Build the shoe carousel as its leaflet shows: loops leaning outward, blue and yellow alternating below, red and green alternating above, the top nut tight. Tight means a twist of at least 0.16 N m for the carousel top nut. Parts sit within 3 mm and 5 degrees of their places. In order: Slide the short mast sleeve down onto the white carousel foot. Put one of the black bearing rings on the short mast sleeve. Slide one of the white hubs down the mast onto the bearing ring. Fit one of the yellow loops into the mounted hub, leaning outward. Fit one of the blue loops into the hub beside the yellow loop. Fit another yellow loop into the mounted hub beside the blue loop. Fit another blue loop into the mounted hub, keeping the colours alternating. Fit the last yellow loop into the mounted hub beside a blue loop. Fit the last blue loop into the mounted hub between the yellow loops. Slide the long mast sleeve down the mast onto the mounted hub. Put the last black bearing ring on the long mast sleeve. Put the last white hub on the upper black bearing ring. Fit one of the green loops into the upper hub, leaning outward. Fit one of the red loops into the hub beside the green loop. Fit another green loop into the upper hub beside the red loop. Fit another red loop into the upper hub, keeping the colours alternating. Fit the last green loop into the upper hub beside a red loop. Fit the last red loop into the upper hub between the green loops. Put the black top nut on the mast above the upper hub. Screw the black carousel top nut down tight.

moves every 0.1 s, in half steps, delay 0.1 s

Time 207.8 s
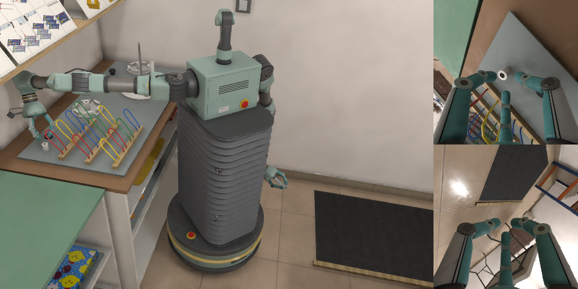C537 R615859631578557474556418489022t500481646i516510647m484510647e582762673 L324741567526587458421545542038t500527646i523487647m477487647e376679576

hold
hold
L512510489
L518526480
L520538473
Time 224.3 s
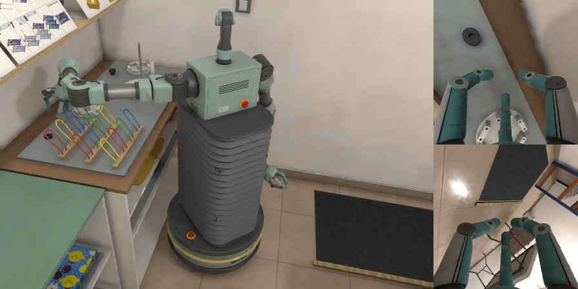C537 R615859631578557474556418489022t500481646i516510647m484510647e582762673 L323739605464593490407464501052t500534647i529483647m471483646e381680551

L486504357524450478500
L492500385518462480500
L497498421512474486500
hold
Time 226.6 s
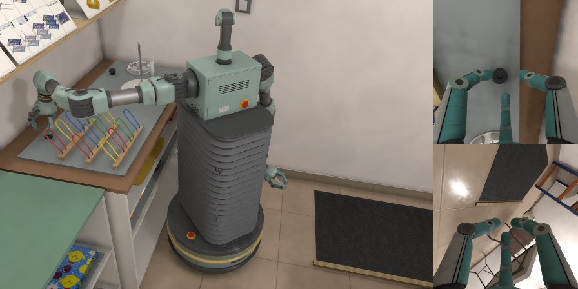C537 R615859631578557474556418489022t500481646i516510647m484510647e582762673 L320743584479598494406478473052t500534647i529483647m471483646e385681541

L495536497
L497522498
hold
L501502498
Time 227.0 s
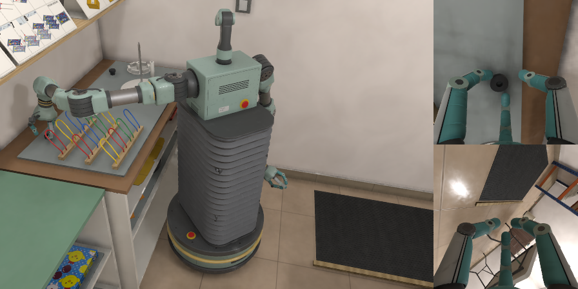C537 R615859631578557474556418489022t500481646i516510647m484510647e582762673 L319749583479598494406478473052t500534647i529483647m471483646e385682542

hold
hold
hold
Lt500490500i494504500m506504501
Li495503501
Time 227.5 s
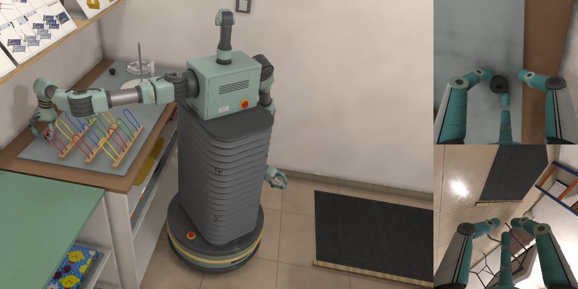C537 R616859631578557474556418489022t500481646i516510647m484510647e582762673 L319750583479598494406478473051t500534647i529483646m471483646e385682542

Lt500491500m505503502
Li499501501m505503501
Lm506503501
L501498498m507504500
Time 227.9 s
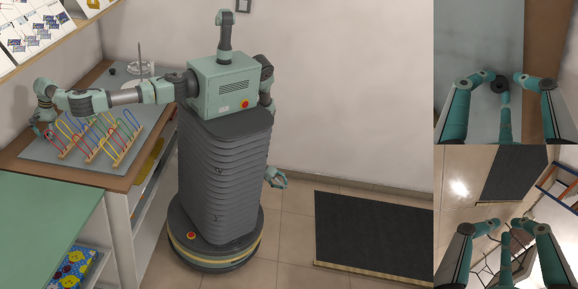C537 R616859631578557474556418489022t500481646i516510647m484510647e582762673 L319750584479598494406478473037t500523647i525486648m476486648e385682542

Li499500500
Li498501500
Lm502500499
Li497501500
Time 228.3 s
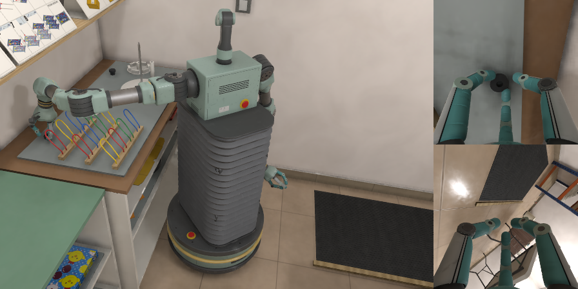C537 R616859631578557474556418489022t500481646i516510647m484510647e582762673 L319750583479598494406478473035t500523647i526486648m479489649e385682542

Lm502499500
Lm503500500
Li498501500m504501500
Lm504500500
L502496501m503500500
L501486506i497501499
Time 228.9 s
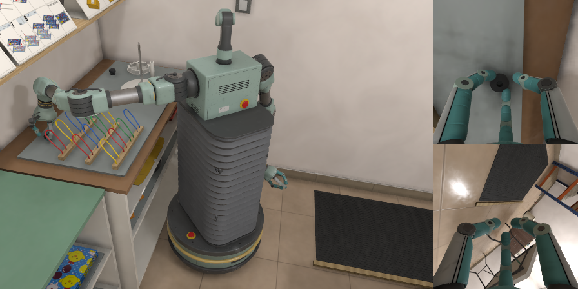C537 R615859631578557474556418489022t500481646i516510647m484510647e582762673 L319750583479598494406478473034t500523647i526486649m479489649e385682542

L503474517501500503500
L504466545500500507500i496502499
L507462576499500509500i497501499
L509462614498500513500m504500500
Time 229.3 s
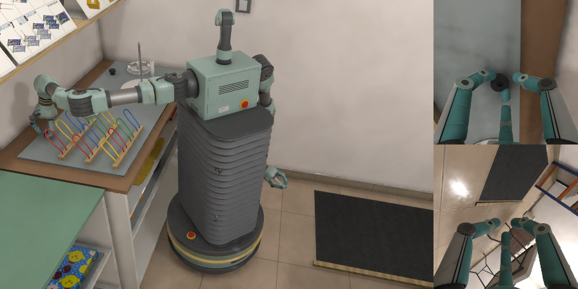C537 R615859631578557474556418489022t500481646i516510647m484510647e582762673 L319747587477597494407477473034t500523647i525487648m479489650e384682542

L516462640497500515500
L525462655496498517500m505501500
L538464661493498517500
Re499500502 L551466660491498518500e474482617
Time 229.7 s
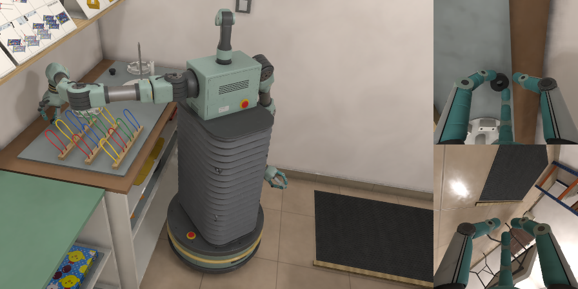C537 R615859631578557474556418489022t500481646i516510647m484510647e582762673 L321741610469595492409468473034t500523647i525487648m479489651e379681557

L563468659486498517500
L574466654487498516500
L580462648487498513500
L586450640
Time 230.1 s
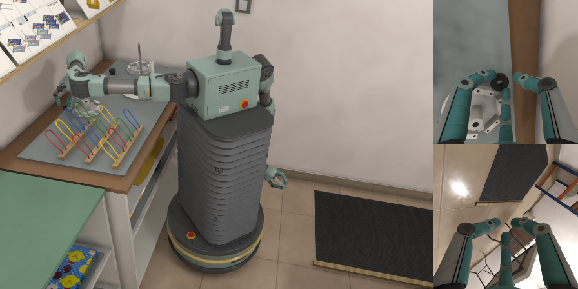C537 R616859631578557474556418489022t500481646i516510647m484510647e582762673 L331736634461591485412459475034t500523647i526487648m480489651e376678576

L589436630496500502500
L595416615503500495500
L597402600509502489500
L599388586514502485500
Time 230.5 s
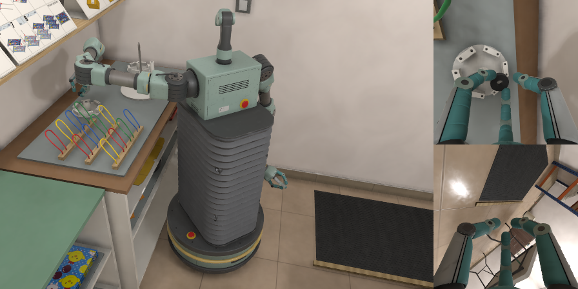C537 R615859631578557474556418489022t500481646i516510647m484510647e582762673 L343728651461591484413458475034t500523647i526487648m480489651e377673589

L598382576518502483500
L600380573519502482500
L602382574518502480500
L606386579514502483500
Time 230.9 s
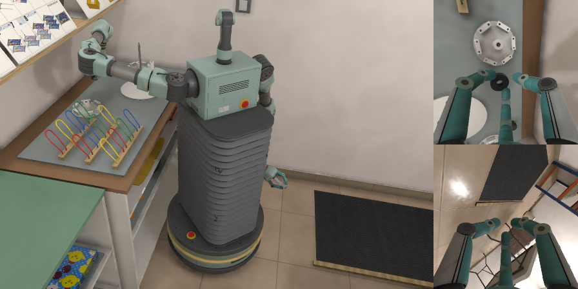C537 R616859631578557474556418489022t500481646i516510647m484510647e582762673 L358711664469595493409468473034t500523647i526487648m480489651e379665597

L607392585510500485500
L608400590508500488500
L611408594504500491500
L613414598499500494500
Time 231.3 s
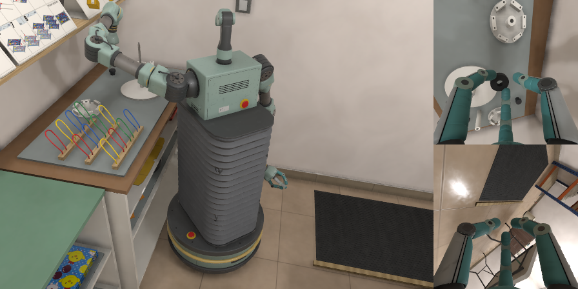C537 R616859631578557474556418489022t500481646i516510647m484510647e582762673 L375695677476597499407477471034t500523647i526487648m480489651e384655608

L615420602
L616424604494500498500
L616426604
L607432596496500499500
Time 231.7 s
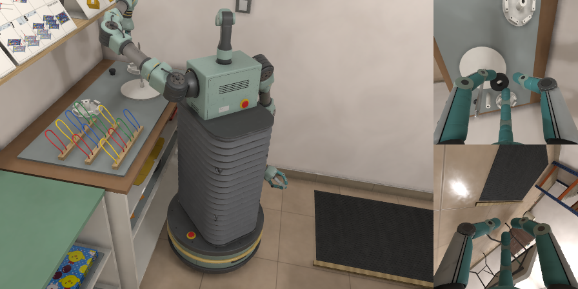C537 R616859631578557474556418489022t500481646i516510647m484510647e582762673 L392683693478598497407478472034t500523647i526487648m480489651e396645625

L596440584496500499500
L571460563
L550478545
L528492523
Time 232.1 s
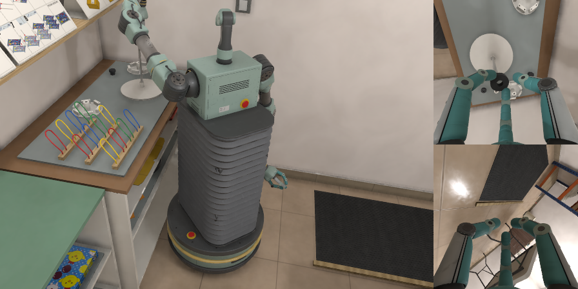C537 R616859631578557474556418489022t500481646i516510647m484510647e582762673 L406674706479598494406478472034t500523647i526487648m480489651e414638641

hold
hold
hold
hold
hold
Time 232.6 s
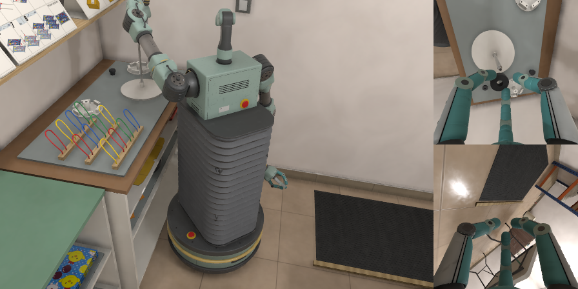C537 R616859631578557474556418489022t500481646i516510647m484510647e582762673 L408674708479598494406478472034t500523647i526487648m480489651e418637644

hold
L497500493
hold
hold
hold
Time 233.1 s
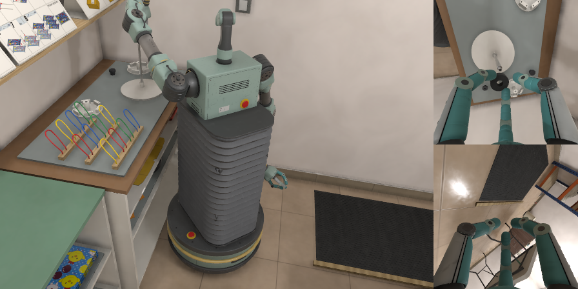C537 R616859631578557474556418489022t500481646i516510647m484510647e582762673 L408674708479598494406478472034t500523647i526487648m480489651e418637644

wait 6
L493506481504498505500
L488514471511498509500
L488524468511500509500
L490528475e454518468
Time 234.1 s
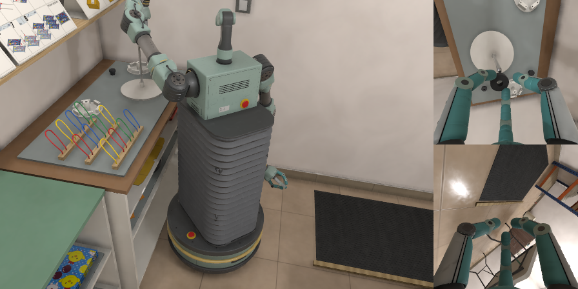C537 R616859631578557474556418489022t500481646i516510647m484510647e582762673 L407676706476597496407476471034t500523647i526487648m480489651e412639639

L495530485
L500528493503500499500
L501526498
L501524498
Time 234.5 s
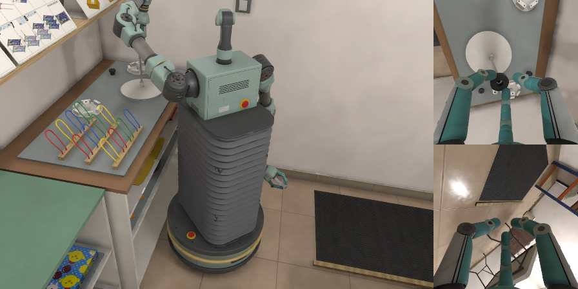C537 R616859631578557474556418489022t500481646i516510647m484510647e582762673 L406680704474597499408475471034t500523647i526487648m480489651e408641637

L499518497
L501510496500500500500
L501502496
hold
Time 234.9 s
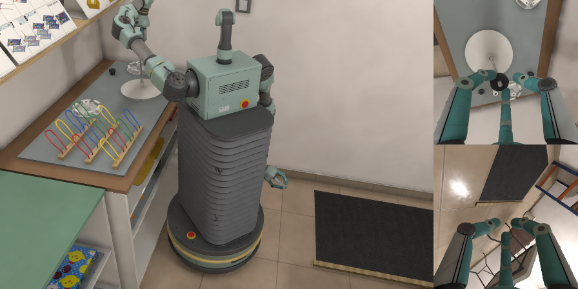C537 R616859631578557474556418489022t500481646i516510647m484510647e582762673 L406683704475597499408476471034t500523647i526487648m480489651e407643637

hold
L499510497501500498500
L499520497502500494500
L498528496503500485500
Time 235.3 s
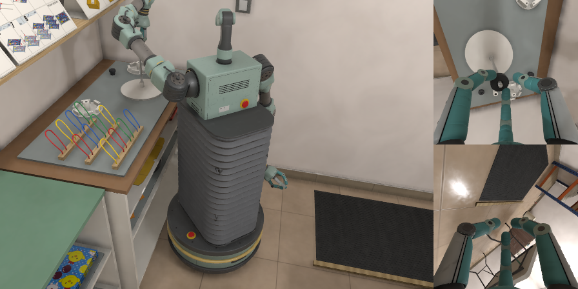C537 R616859631578557474556418489022t500481646i516510647m484510647e582762673 L406684704475597499408476471034t500523647i526487648m480489651e406644637

L495526497505500477500
L493522496507500471500
L492520495506500468500
L493520496507502467500
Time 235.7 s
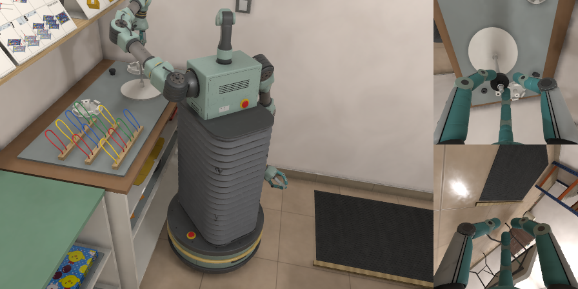C537 R616859631578557474556418489022t500481646i516510647m484510647e582762673 L406688704484599501406485470034t500523647i526487648m480489651e403648636

L493520496507502467500
L495520497507502467500
L493520496507500467500
L495520497509500465500
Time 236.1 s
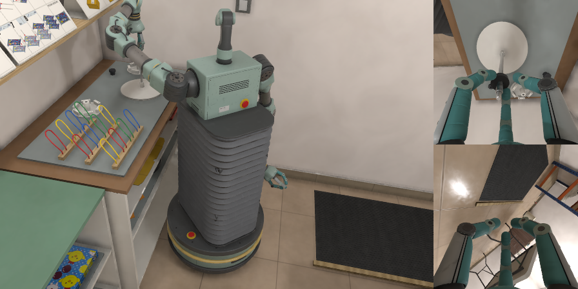C537 R616859631578557474556418489022t500481646i516510647m484510647e582762673 L405691704502600505404503471034t500523647i526487648m479489651e398653634

L495522497509500465500
L496522495507500464500
L496522495507502467500
L496522495507502467500
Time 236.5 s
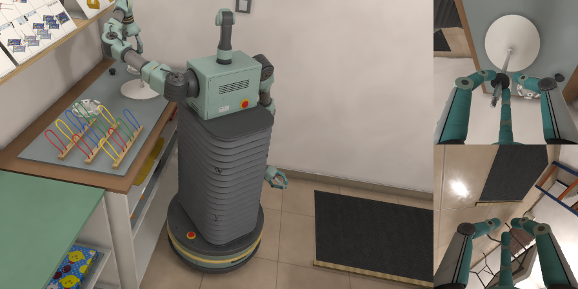C537 R616859631578557474556418489022t500481646i516510647m484510647e582762673 L405695704522597509407524471034t500523647i526487648m479489651e394661631

L496524495507502467500
L498536496506500473500
L498550496504500479500
L499568497503500488500
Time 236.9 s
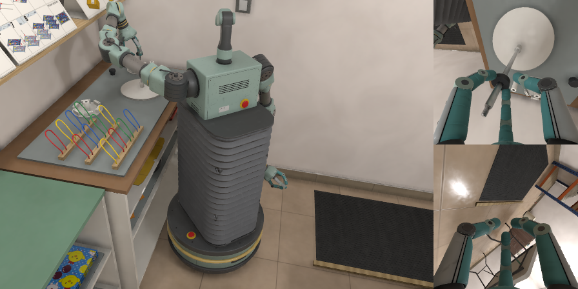C537 R616859631578557474556418489022t500481646i516510647m484510647e582762673 L405699703537592512412538473034t500523647i525487648m479489651e392666630

L499580497
L499588497
L499592497
L502594497
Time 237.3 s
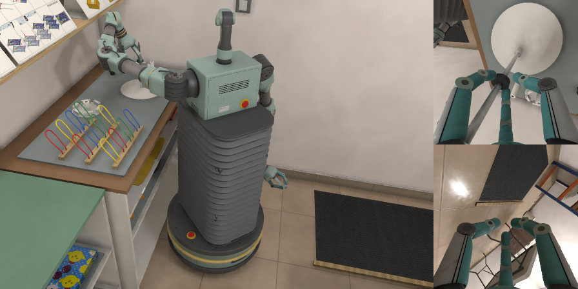C537 R616859631578557474556418489022t500481646i516510647m484510647e582762673 L405712703541590513414543474034t500523647i525487648m479489651e389678628

L502596497
L502596497
L501592498
L501578498
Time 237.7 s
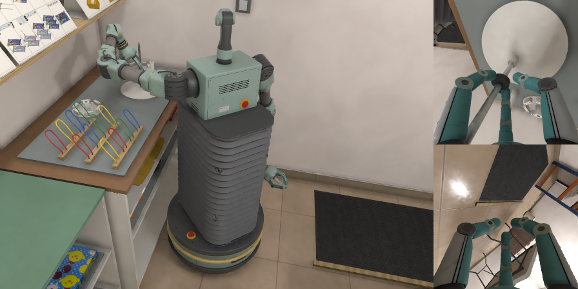C537 R616859631578557474556418489022t500481646i516510647m484510647e582762673 L405725703542590513414544474034t500523647i525487648m479489651e389685627

L501564498
L501546498500500500500
L501534496
hold
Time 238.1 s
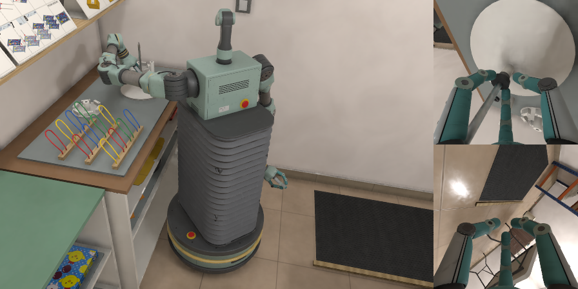C537 R616859631578557474556418489022t500481646i516510647m484510647e582762673 L405736703542590513414544474034t500523647i525487648m479489651e389691626

hold
L501502498
L501500498
hold
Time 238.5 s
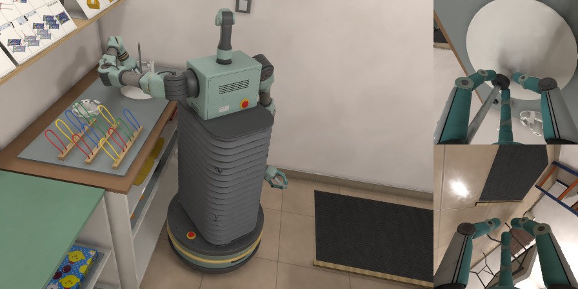C537 R616859631578557474556418489022t500481646i516510647m484510647e582762673 L405739703542590513414544473034t500523647i525487648m479488651e389693626

hold
Li498500500m502501500
Li499500500m500501500
Lt500502500i501499500m499499500
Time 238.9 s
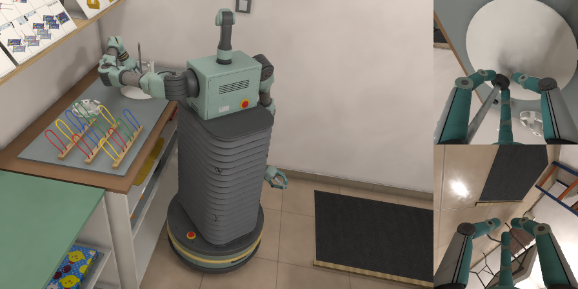C537 R616859631578557474556418489022t500481646i516510647m484510647e582762673 L405739703542590513414544473034t500523647i526487648m479488651e389693626

Lt500503500i503499499m498498499
Lt500505500i504498499m497498499
Lt500508500i506496499m492495498
Lt500511500i507495499m488493497
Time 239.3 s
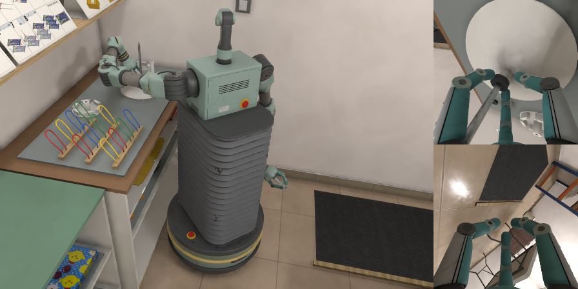C537 R616859631578557474556418489022t500481646i516510647m484510647e582762673 L405739703542590513414544473041t500527647i529485648m477487651e389693626

Lt500507500i503497499m492495497
Lt500503500i499499500m496498498
Lm500500499
L495484497i498501500m501501499
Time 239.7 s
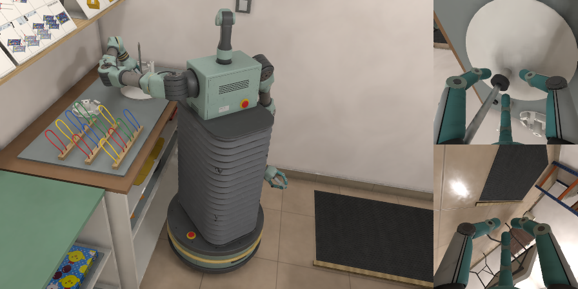C537 R616859631578557474556418489022t500481646i516510647m484510647e582762673 L405739703542590513414544473057t500535647i532482647m468482647e389693626

L486464493
L476440489
L468422486
L466426483501504503500
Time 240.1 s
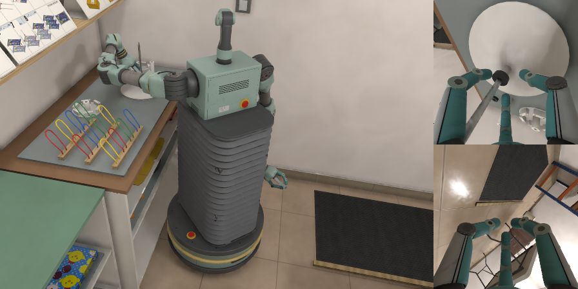C537 R616859631578557474556418489022t500481646i516510647m484510647e582762673 L402734703542590513414544473055t500535647i531482647m469482647e389691626

L470448476503510509500
L467468459507526519500
L460478438514546530500
L445474412518570538500
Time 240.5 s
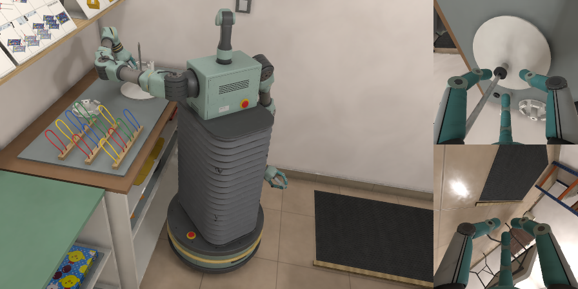C537 R616859631578557474556418489022t500481646i516510647m484510647e582762673 L397726699538592512410539481055t500535647i531482647m469482647e387684624

L434472390520592546500
L425468377518606550500
L422470375512616551500
L424470379506622549500
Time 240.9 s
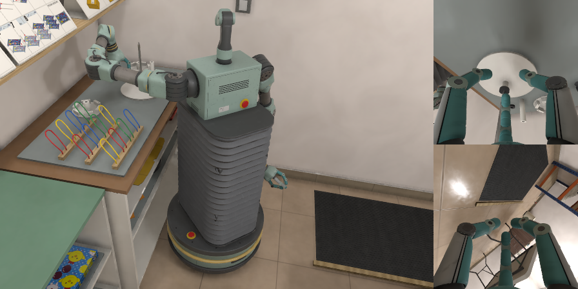C537 R616859631578557474556418489022t500481646i516510647m484510647e582762673 L386723683519598509405516528055t500535647i531482647m469483647e381677610

L428472384500626548500
L427478388492628545500i499500500
L425488391487630542500
L416504395481632536500
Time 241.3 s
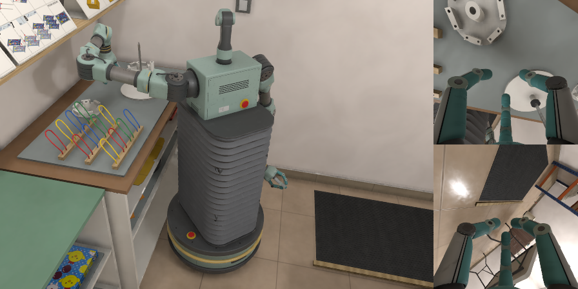C537 R616859631578557474556418489022t500481646i516510647m484510647e582762673 L372719663495600503449495586055t500535647i531482647m469483647e378668591

L407524401479632529500
L405542412476622522500
L413554429477606516500
L431560448483578511500
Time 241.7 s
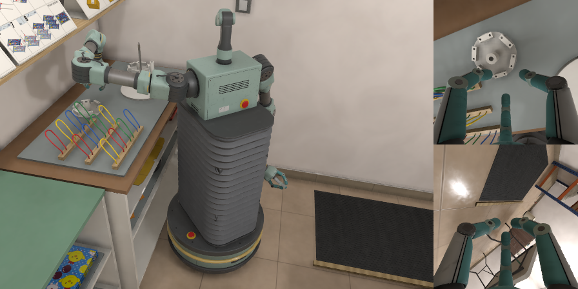C537 R616859631578557474556418489022t500481646i516510647m484510647e582762673 L359723650483599500505501600054t500535647i530482647m469483647e377667581

L453562469488548507500
L473552482
L487532494
hold
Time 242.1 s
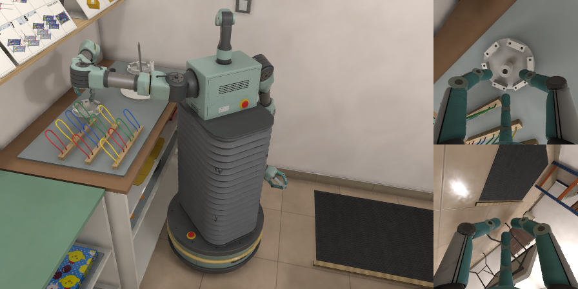C537 R615859631578557474556418489022t500481646i516510647m484510647e582762673 L351732645480598499532508595054t500535647i530482647m469483647e377671577

L501502498502500501500
hold
hold
hold
